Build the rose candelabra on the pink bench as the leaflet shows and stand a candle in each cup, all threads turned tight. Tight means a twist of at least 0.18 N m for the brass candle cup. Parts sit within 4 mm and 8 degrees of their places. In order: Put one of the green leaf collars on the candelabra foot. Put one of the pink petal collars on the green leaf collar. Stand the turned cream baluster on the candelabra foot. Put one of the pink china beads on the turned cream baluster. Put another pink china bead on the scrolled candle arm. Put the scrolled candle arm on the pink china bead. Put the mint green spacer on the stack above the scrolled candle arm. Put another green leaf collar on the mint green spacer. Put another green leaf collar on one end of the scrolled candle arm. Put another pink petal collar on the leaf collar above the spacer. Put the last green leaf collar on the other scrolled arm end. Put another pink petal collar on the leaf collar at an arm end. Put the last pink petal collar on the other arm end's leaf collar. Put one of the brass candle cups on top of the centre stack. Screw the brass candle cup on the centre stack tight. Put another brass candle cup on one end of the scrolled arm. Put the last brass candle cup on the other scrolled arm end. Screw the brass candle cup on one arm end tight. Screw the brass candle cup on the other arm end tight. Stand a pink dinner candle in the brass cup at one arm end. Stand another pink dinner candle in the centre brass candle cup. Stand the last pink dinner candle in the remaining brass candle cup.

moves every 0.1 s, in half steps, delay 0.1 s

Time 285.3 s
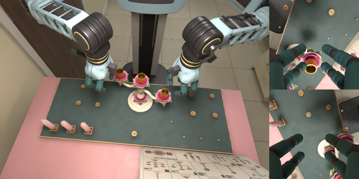C562 R469621319488599505536499593037t519474631i519527631m481527631r481474631e425576372 L542624321499600499536500407026t519521631i519479631m481479631r481521631e610583362

R426552410503460521500 L629556528e595514567
R424552412501460520500 L627556526
R429548415498464521500 L623552526
R438540428498468518500 L607546524
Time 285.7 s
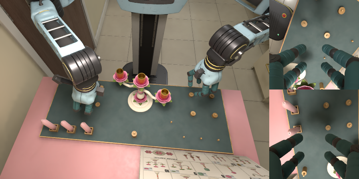C562 R456629304477597505514498599037t519473631i519527631m481527631r481473631e433579368 L564633325500600499536500407026t519521631i519479631m481479631r481521631e626585374

R452532443497474515500 L584536519
R467522463496482509500 L556524514
hold
hold
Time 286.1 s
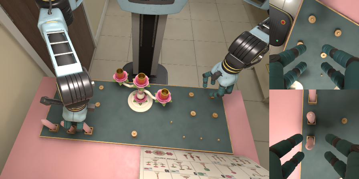C562 R449634295470595501501499600037t519474631i519527631m481527631r481473631e439580366 L577639328500600500536500407026t519521631i519479631m481479631r481521631e632586382

hold
hold
hold
hold
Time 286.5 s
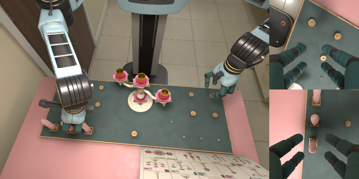C562 R448635294469595500500500600037t519474631i519527631m481527631r481473631e438580367 L578639328500600500536500407026t519521631i519479631m481479631r481521631e632586382

R498500503
hold
R495500504
L496498502
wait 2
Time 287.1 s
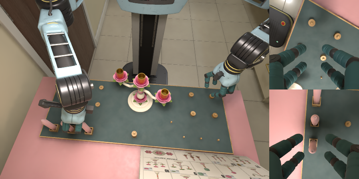C562 R448635294469595500500500600037t519474631i519527631m481527631r481473631e438580367 L578639328500600500536500407026t519521631i519479631m481479631r481521631e632586382

hold
R500512500
R499526497
R499536497
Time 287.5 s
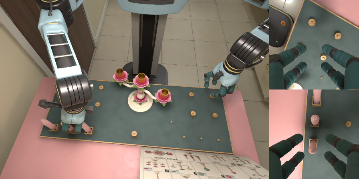C562 R448637294469595500500500600037t519474631i519527631m481527631r481473631e439581366 L578639328500600500536500407026t519521631i519479631m481479631r481521631e632586382

R498536499
R499534502
R498532503
R498532503
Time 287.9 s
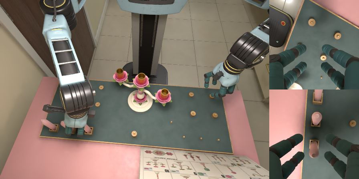C562 R448643293469595500500500600037t519474631i519527631m481527631r481473631e440584366 L578639328500600500536500407026t519521631i519479631m481479631r481521631e632586382

R498532503
R501532503
R501532503
R501532503
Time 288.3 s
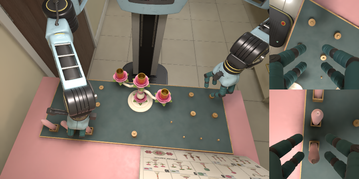C562 R448648293469595500500500600037t519474631i519527631m481527631r481473631e441586366 L578639328500600500536500407026t519521631i519479631m481479631r481521631e632586382

R499530504
R499520504
hold
R498502503500500500500
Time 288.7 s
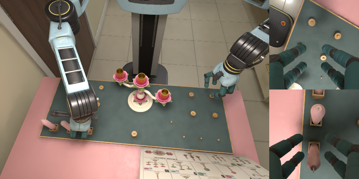C562 R448652293469595500500500600037t519474631i519527631m481527631r481473631e441588366 L578639328500600500536500407026t519521631i519479631m481479631r481521631e632586382

Rt500506500i500494500m500494500r500506500
Rt500512500i500488500m500488500r500512500
Rt500502500i500498500m500497500r500503500
Rt500504499i500492498m500492498r500508498
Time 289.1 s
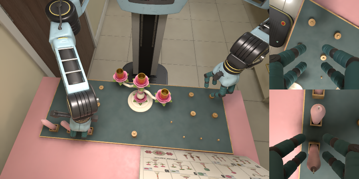C562 R448652293469595500500500600022t519482631i519519631m481520631r481481631e441588366 L578639328500600500536500407026t519521631i519479631m481479631r481521631e632586382

Rt500501500i500499500m500498500r500502500
Rt500506499i500493498m500493498r500507498
Rt500503501i500497501m500497501r500503501
Rt499500500i500499500m500498500r500502500
